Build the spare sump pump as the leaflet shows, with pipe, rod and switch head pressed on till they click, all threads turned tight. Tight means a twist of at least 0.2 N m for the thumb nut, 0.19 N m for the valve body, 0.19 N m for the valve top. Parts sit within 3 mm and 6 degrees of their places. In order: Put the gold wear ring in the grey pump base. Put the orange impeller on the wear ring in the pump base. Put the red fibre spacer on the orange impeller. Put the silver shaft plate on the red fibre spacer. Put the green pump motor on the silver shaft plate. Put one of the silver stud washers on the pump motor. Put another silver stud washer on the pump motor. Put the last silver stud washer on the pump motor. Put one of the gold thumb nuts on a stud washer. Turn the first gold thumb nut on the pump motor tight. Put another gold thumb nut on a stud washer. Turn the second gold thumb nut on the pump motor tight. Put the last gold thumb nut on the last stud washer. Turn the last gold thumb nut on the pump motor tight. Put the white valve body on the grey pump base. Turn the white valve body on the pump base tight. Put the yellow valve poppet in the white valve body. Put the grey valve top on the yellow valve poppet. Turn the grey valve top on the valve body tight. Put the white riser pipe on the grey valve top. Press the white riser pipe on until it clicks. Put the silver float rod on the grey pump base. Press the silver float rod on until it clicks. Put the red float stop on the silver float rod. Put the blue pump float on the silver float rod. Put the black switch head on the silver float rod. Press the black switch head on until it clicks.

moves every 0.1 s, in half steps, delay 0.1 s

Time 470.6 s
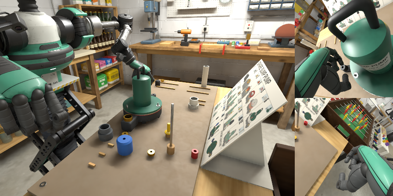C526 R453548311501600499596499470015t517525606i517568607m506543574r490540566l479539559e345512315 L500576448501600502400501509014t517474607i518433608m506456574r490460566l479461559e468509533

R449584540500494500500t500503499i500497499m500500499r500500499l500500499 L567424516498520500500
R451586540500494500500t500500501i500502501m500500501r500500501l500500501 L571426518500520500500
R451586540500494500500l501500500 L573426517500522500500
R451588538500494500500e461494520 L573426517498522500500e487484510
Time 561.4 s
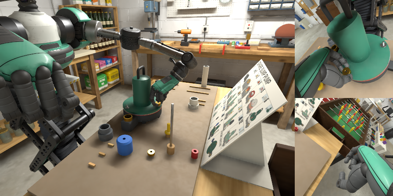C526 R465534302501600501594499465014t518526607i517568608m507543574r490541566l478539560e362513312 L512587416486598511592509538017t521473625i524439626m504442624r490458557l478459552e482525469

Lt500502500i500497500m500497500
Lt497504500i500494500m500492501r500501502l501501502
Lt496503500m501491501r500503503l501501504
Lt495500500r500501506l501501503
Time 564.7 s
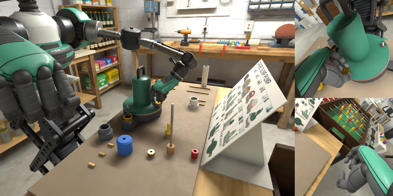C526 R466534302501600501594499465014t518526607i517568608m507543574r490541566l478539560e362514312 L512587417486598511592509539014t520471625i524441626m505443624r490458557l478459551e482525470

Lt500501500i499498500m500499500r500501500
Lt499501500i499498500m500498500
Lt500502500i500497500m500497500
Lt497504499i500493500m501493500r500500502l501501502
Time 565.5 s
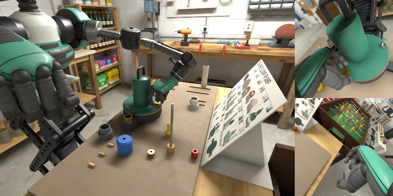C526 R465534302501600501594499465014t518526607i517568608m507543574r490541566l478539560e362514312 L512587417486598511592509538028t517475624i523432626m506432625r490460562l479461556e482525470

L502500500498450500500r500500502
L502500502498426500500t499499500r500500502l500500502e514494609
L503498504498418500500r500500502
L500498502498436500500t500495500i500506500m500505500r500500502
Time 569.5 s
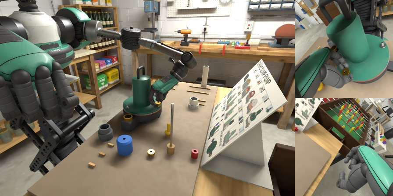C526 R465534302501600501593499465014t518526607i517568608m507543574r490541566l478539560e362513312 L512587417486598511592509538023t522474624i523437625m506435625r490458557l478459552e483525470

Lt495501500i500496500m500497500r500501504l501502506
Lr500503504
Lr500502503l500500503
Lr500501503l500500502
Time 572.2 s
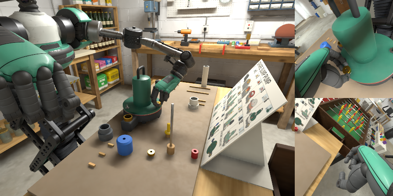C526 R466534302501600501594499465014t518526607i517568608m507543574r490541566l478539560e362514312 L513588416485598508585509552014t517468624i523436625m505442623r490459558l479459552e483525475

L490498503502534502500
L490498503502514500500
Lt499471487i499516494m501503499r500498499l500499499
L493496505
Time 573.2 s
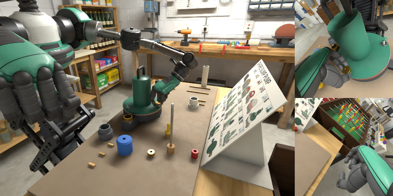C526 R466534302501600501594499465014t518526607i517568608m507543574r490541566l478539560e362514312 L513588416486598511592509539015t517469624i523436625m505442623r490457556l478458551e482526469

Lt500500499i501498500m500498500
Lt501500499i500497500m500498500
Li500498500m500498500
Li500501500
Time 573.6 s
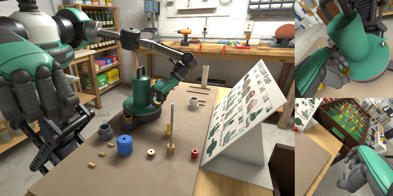C526 R465534302501600501594499465014t518526607i517568608m507543574r490541566l478539560e362514312 L512588417486598511592509539021t517473624i523433625m505439623r490457556l478458551e482526469

L500498502500496500500i500501500
L500498500500468500500t501499500e511494549
L502500500500436500500
L502500502498420500500
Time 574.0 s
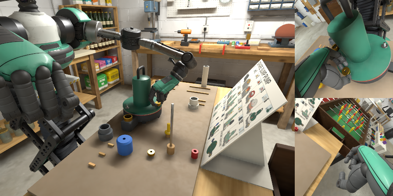C526 R465534302501600501594499465014t518526607i517568608m507543574r490541566l478539560e362514312 L512588416484598509584509553022t517473624i523434625m505438623r490457556l478458551e484525479

L500498502498422500500t498501500i500501500m501498502r500503510l501503509e503494613
L498496502498452500500i500503500m501501502
L498496500498482500500t498502501
Li500504501m500504501
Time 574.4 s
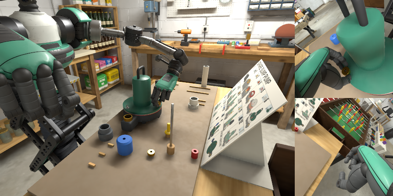C526 R465533302501600500594499465014t518526607i517568608m507543574r490541566l478539560e362513312 L513587417482598501554509584022t516474624i523436625m506437625r490460564l479461559e484524495

L502500498i500504500m500505500r500500501
Li500505500m500505500
Li500506500m500501500
Lt499497500i500501500m500501500
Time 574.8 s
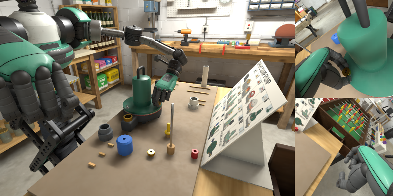C526 R465534302501600501594499465014t518526607i517568608m507543574r490541566l478539560e362513312 L513587416482598501553509584020t516476625i524440626m506441626r490460566l479461560e484524495

Lt501485497i499505498m500507497r500500499l500500499
Lt502474492i498511495m499513494r500500497l500500497
L500500502500504500500l501500497
L500500500500524500500t502475491i498513495m499514493r500500497
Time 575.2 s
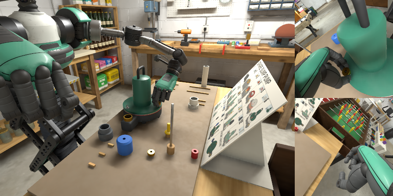C526 R465534302501600501594499465014t518526607i517568608m507543574r490541566l478539560e362513312 L513587416482598501554509584016t516472624i524441625m506441626r490460564l479461558e484524494

L500498498500540500500t501476492r500500497l501499497
L500498498500530500500
L498498500500512500500t498475491i497514495m500514494r500500497
Lt498471489i497515494m499514493r500499497l500500498
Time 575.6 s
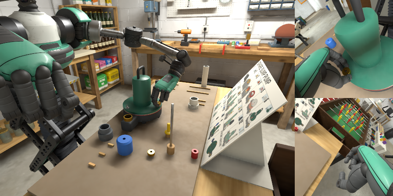C526 R465534302501600501594499465014t518526607i517568608m507543574r490541566l478539560e362513312 L513587416482598504569510571015t519472625i524441625m506442625r490460561l479460555e484525487

L500498502t498468487i497516493m499516492l500500498
Lt498466486i497517493r500499497l500500498
L500498500500504500500l500499498
L500498500500524500500t497467486r500499498
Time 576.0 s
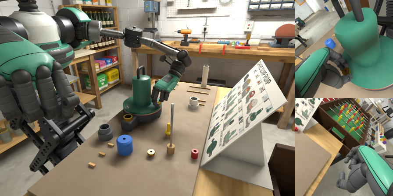C526 R465534302501600501594499465014t518526607i517568608m507543574r490541566l478539560e362513312 L513587416482598504570510571015t519472624i524441625m507442625r490459557l479460552e484525486

L498500500500540500500
L498500500502532500500
L500498502
Lt492467486m498514493r499499499l500499499
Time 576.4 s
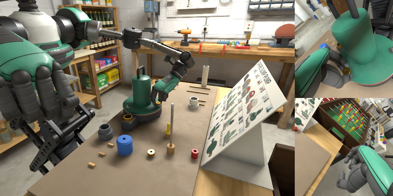C526 R465534301501600501594499465014t518526607i517568608m507543574r490541566l478539560e362513312 L512588416484598508583509555014t523472624i524441625m507444625r490458556l478459551e483526477

hold
Lt493475491i498513495m500510495r500499500
Lt498492498i499505498m502504498r501500500l500501501
Lt501501500i500499500m502500500
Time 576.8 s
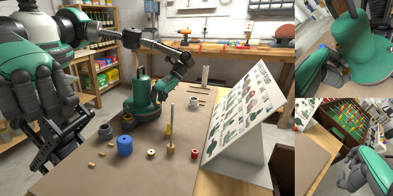C526 R465534302501600501594499465014t518526607i517568608m507543574r490541566l478539560e362513312 L512588416484598508583509555014t521471624i524441626m505444625r490457556l478458551e483526477

Lt501502500m501499500r500501500
Lt500502500i500499500m501498500
Lt500502500i500498500m501498500
Lt498505500i500494500m500493500r500501502l501500501
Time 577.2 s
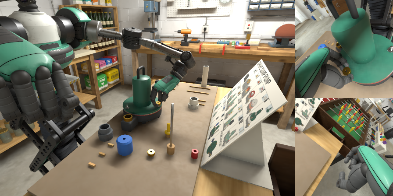C526 R465534302501600501594499465014t518526607i517568608m507543574r490541566l478539560e362513312 L513587416484598508583509555019t523474624i524438626m507441625r490458556l478459551e483526477

Lt495502500i499493499m500491499r500501504l501501504
Lt494499500i500496499m499490499l500501503
Lt495497500i500499500m500496500r500501506l500501505
L498500500500494500500m500500501
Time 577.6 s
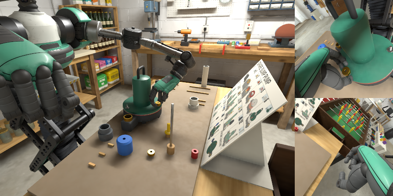C526 R465534302501600501594499465014t518526607i517568608m507543574r490541566l478539560e362513312 L513587417484598508583509555029t518476624i524432625m506431625r490459560l478460555e483526477

L500500500500462500500t498499500r500500504l501501504e509492557
L500500502498436500500t499497500i500503500m500502500r500500503
L501498504498452500500t499499500i500506500m500506500
Li500506500l500500501
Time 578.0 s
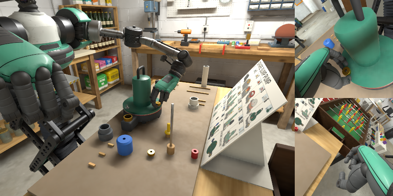C526 R465534302501600501594499465014t518526607i517568608m507543574r490541566l478539560e362514312 L513588417482598503564509577025t515474625i524434626m507433625r491460565l479461559e484525490

L498498498500496500500i500506500m500505500
Li500506500m500506500
Li500506500m500506500
Li500502500m500506500
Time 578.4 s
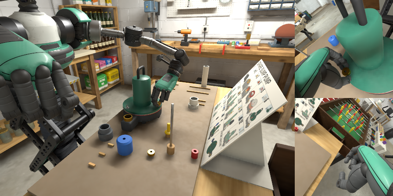C526 R465534302501600501594499465014t518526607i517568608m507543574r490541566l478539560e362514312 L513587416482598503561509579020t515475625i524441626m507440626r491460566l479461560e484525491

Lt500488498i499506498m499504498
Lt503469490i497514494m499512493r499500498l500499498
Lt505455478i495522489m498520487r500500497l501500497
Lt506452474i494524488m498523486l501499497
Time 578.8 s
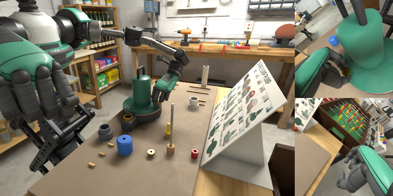C526 R465534302501600501594499465014t518526607i517568608m507543574r490541566l478539560e362514312 L513587417482598503561509579015t516472624i525443626m507441625r490460564l479461558e484525491

Lt505453474i494526487m498524486r500500497l501499497
L500498500500502500500r500500497
L500500500500518500500l500500498
L502500498500534500500r500500497l500500498
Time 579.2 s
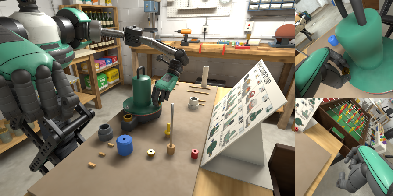C526 R465533302501600501594499465014t518526607i517568608m507543574r490541566l478539560e362514312 L512587417482598503565509576014t516471624i524442626m505441625r490460561l479460555e484525489

L502500498500540500500
L500500498500540500500i495528486r500499497l500499498
L500498500500526500500
Lt499454475m500521488l500499498
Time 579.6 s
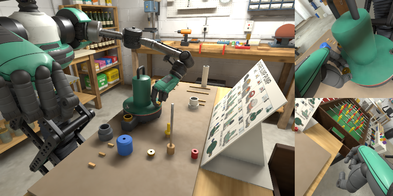C526 R465534302501600501594499465014t518526607i517568608m507543574r490541566l478539560e362514312 L512587416483598507582510557013t522471624i523442626m505444624r490459558l479459553e484526478

Lt497454474r499499499
hold
Lt498464484i496522490m500516491r500499499
Lt498487496i499508497m501506497r501500500
L500500502t500501500i499499500m499500500
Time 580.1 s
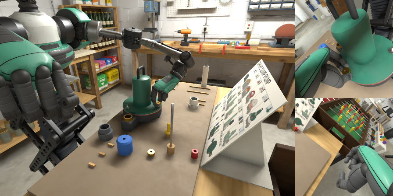C526 R465534302501600501594499465014t518526607i517568608m507543574r490541566l478539560e362514312 L512588416483598507582510557012t522471624i528444626m508443625r490458557l478459551e484526478

Lt499501500m497500500r500501501
Lt500501500i498498500m499499500
Lt500501500i499498500m499498500
Lt499504499i498494499m499494499r500500501l500501501
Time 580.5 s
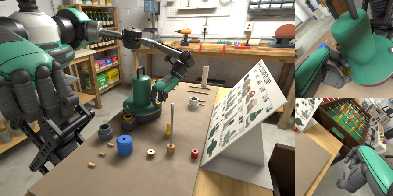C526 R465534302501600501594499465014t518526607i517568608m507543574r490541566l478539560e362514312 L512587416483598507582510556018t522473625i524439626m505441625r491459557l478459551e484526478

Lt496506500i499489499m500488500r500500504l500501503
Lt495503500i500492499m501489500r500501503l500501503
Lt495500501i501496500m502494501r499499505l501502504
Lt496498500i500501500m501499500r499500505l501501505
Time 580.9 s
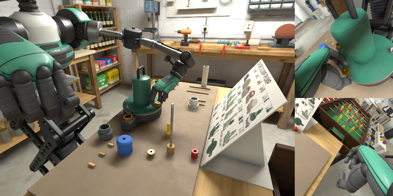C526 R465534302501600501594499465014t518526607i517568608m507543574r490541566l478539560e362514312 L512588417483598508582509556033t518478624i523429625m505430625r491460561l478460554e484526478

Li500501500m501501500
Lr500500502
Lr500500501l500500501
Ll500500501
L500496500
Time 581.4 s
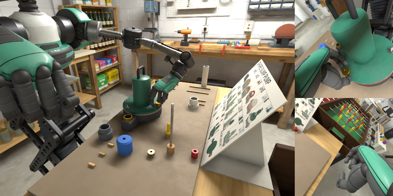C526 R465534302501600501594499465014t518526607i517568608m507543574r490541566l478539560e362514312 L512588417483598508582509556030t515476624i524430625m506430625r490459565l479461559e484526478

L500484500
L500470500t500503500i500497500m500497500
L498460500500494500500t500504500i500496500m500496500e505474519
L495454497500484500500
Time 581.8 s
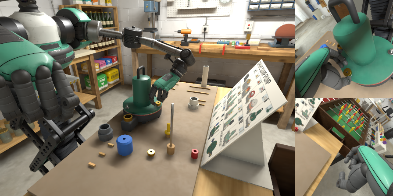C526 R465534302501600501594499465014t518526607i517568608m507543574r490541566l478539560e362514312 L512583416484598507582509557033t515477624i524429625m506429625r490459566l479461559e484523480

L492454487498466498500
L485460478497448496500
L477470467499438496500
L473480456499432494500e496478565
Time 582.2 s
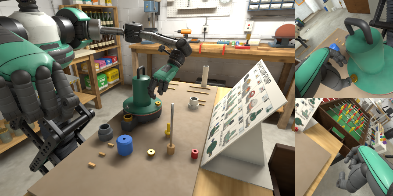C526 R465534302501600501594499465014t518526607i517568608m507543574r490541566l478539560e362514312 L510574413484599503562508578038t515480624i524427625m506427625r490459566l479461559e485519494

L471490444499430494500e497474545
L468500436499430494500e496472529
L469508430501430494500e500468502
L473510427501432494500e503452477
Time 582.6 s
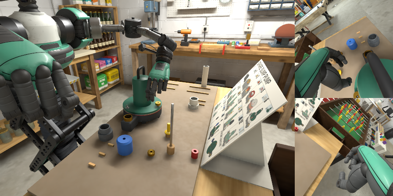C526 R465534302501600501594499465014t518526607i517568608m507543574r490541566l478539560e362513312 L505573400489599497515505599038t515480624i524427625m506427625r490459566l479461559e484512500

L477514431499438496500e501436455
L482516436499446496500
L485518440501448496500e497458428
L487524439503446495500e499494425
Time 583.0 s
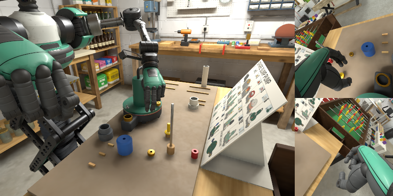C526 R465533302501600501594499465014t518526607i517568608m507543574r490541566l478539560e362513312 L501576385494600494471504596038t515480624i524427625m506427625r490459566l479461559e484501488

Re500500500 L492526434503442495500
L497530430503438495500
L503528425503432495500
L506542430505430495500
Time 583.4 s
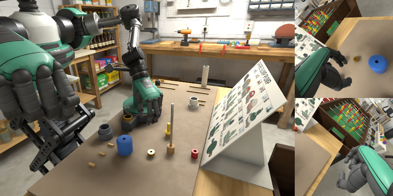C526 R466533302501600500594499465014t518526607i517568608m507543574r490541566l478539560e362513312 L500582371497600495433502574038t515480624i524427625m506427625r490459566l479461559e482504468

L511542436505430495500
L512542448506436497500
L512542460504444497500e451560416
L509536476504460497500e459554443
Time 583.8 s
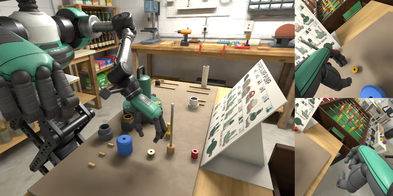C526 R465534302501600501594499465014t518526607i517568608m507543574r490541566l478539560e362513312 L502591358499600499406500533038t515480624i524427625m506427625r490459566l479461559e474515447

L504528489502476500500e473542468
L502516498500488500500
hold
hold
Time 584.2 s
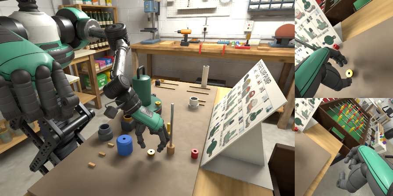C526 R465534302501600501594499465014t518526607i517568608m507543574r490541566l478539560e362513312 L503596356499600499402499518038t515480624i524427625m506427625r490459566l479461559e470521442

hold
L501510504502500498500e500514502
L501522506e499530504
L501528504e497536505
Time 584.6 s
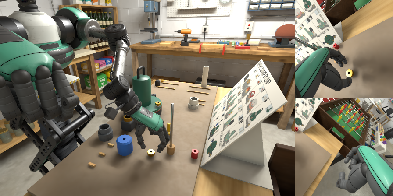C526 R465534302501600501594499465014t518526607i517568608m507543574r490541566l478539560e362513312 L503598357500600500402500518038t515480624i524427625m506427625r490459566l479461559e470524443

L500526502e494532503
L498518500e496522501
hold
hold
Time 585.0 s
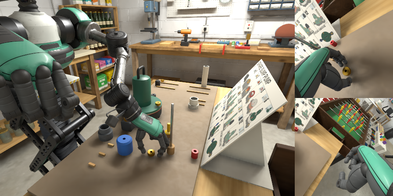C526 R465534302501600501594499465014t518526607i517568608m507543574r490541566l478539560e362514312 L503603357500600500402500517038t515480624i524427625m506427625r490459566l479461559e469529443

Lt500496500i500503500m500503500
Lt500494500i500505500m500505500
Li500505500m500505500
Lt500495500i500505500m500505500
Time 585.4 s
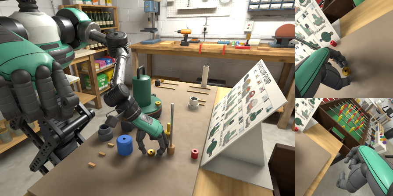C526 R465534302501600501594499465014t518526607i517568608m507543574r490541566l478539560e362514312 L503603357500600500402500517029t515475624i524431625m506431625r490459566l479461559e469528443

Lt500496500i500505500m500505500
Lt500496500i500505500m500505500
Lt500496500i500505500m500505500
Lt500496500i500505500m500505500
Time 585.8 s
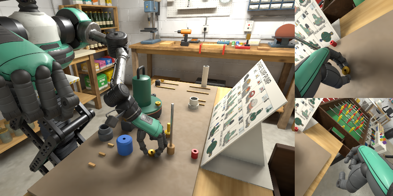C526 R465534302501600501594499465014t518526607i517568608m507543574r490541566l478539560e362514312 L503603357500600500402500517020t515471625i524436626m506436626r490459566l479461559e469528443

Lt500499500i500501500m500501500
Lt501489497i499504499m500504498r500500499l500500499
Lt502479493i499508497m499508496r500500497l500500497
Lt502474490i498512495m499512494l501500497
Lt502476491r500500497
